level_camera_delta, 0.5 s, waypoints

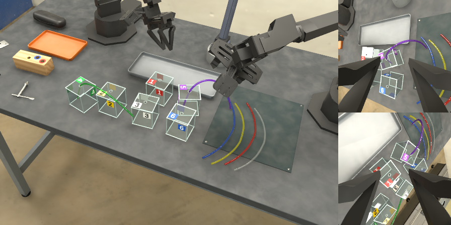R 11 649 890, 31 86 -41, 44 -51 -74, 46. L 172 630 751, -24 82 51, 83 45 -33, 46. Camera 826, 2 73 68, 100 -3 0

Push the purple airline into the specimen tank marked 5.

R495494508500500500500 L512492500
